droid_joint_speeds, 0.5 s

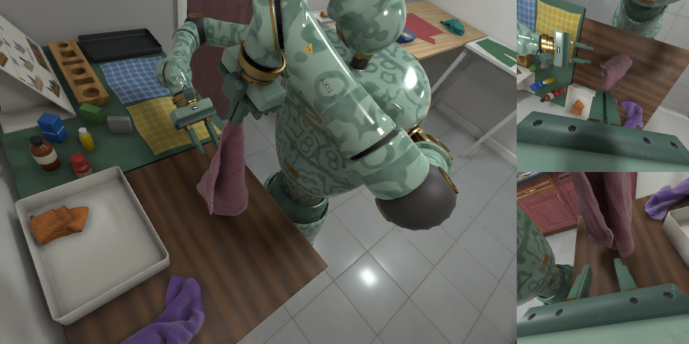R joints 64 69 -57 126 -80 64 -66, 406 -145 148, -4 81 -58, 100 1 -6, 41. L joints 127 12 -74 87 157 -121 -53, 441 -26 369, -1 -22 -98, -4 97 -22, 3. Torso joints 230. Base. Camera 714 263 716, -51 -37 -78, -76 62 21

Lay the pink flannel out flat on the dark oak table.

[0.24, -0.37, -0.13, -0.40, -0.06, 0.59, -0.55, 0.66, 0.00, 0.00, 0.00, 0.00, 0.00, 0.00, 0.00, 1.00, 0.000, 0.000, 0.000, 0.000]
